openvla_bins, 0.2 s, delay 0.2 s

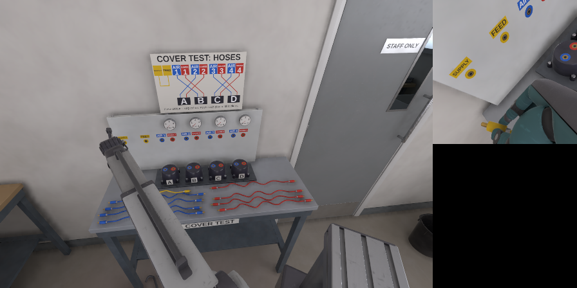R -518 59 960, -82 23 52, 55 13 82, 0, tips 19 41 121, 16 62 122, 7 31 72, -7 28 68, -17 29 62. Base. Head -64 35. Camera 1696, 0 -82 -58

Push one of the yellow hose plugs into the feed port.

129 122 141 119 146 144 1 128 128 128 128 128 128 128 128 128 128 128 128 128 128 128 128 128 128 128 128
